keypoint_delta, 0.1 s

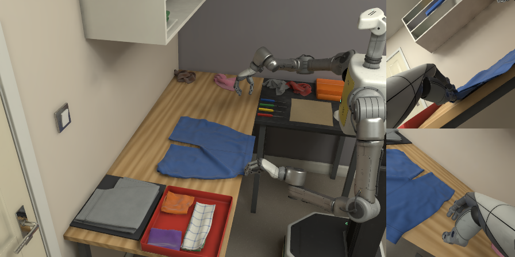R 288 972 1945, 13 99 -3, -96 14 24, 39, tips 14 24 134, 25 78 135, 6 79 135, -12 79 132. L 263 1167 1490, -80 57 18, 54 82 -17, 0, tips 18 -46 135, 27 -56 136, 8 -54 135, -11 -51 132. Base. Camera 1195, 0 53 85, 100 0 0

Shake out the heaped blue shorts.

R500500500496501501505499499t500500500i500500500m500500500 L502487511493495486495495489t507454473i491528486m497513493r500500499
